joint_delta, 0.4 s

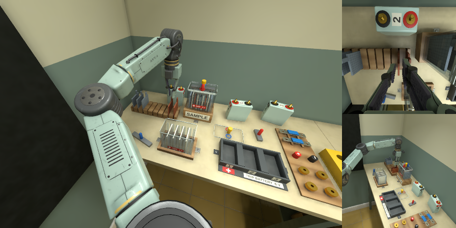R joints -37 105 77 76 -103 -106 158, 800 -24 140, -1 0 -100, -34 -94 0, 16. Torso joints 609. Base. Head -2 42. Camera 240 -3 496, 74 -3 -67, -3 -100 0

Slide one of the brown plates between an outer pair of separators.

R498497501507505505497500 B500500500
